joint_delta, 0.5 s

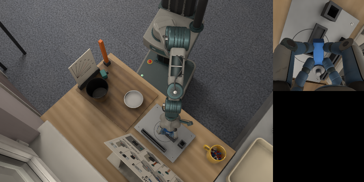R joints -43 21 30 99 1 41 56, 603 275 96, 15 5 -99, 81 -57 10, 33, tips 0 -26 157, 26 0 157, 0 26 157, -26 0 157. Torso joints 587. Base. Camera 967 345 1405, -34 -23 -91, -46 89 -5

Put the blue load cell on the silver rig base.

R492485594366507609722485t500518492i471500484m502472485r528500485 B500500500
